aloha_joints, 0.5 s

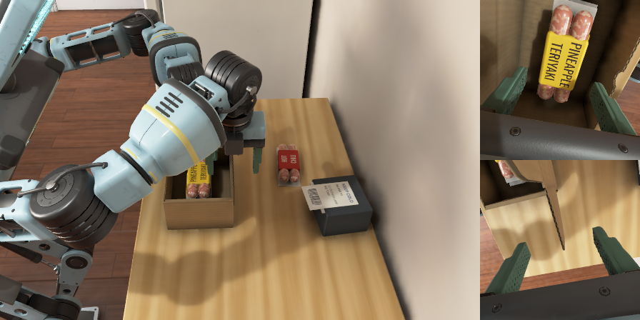R joints 143 22 -83 60 103 -107 -48, 619 -165 1041, 0 9 -100, 100 1 0, 76. L joints 136 12 -90 84 99 -94 -18, 537 13 920, 4 1 -100, -100 0 -4, 76. Torso joints 297. Base. Camera 602 -808 1623, 4 75 -66, 100 -4 0
[2.378, 0.212, -1.572, 1.462, 1.732, -1.633, -0.313, 0.69, 2.493, 0.385, -1.455, 1.052, 1.800, -1.865, -0.839, 0.69, 0.297, 0.000, 0.000, 0.000]

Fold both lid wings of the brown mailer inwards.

[2.514, 0.462, -1.510, 1.669, 1.714, -1.685, -0.304, 0.69, 2.493, 0.385, -1.455, 1.052, 1.800, -1.865, -0.840, 0.69, 0.297, 0.000, 0.000, 0.000]
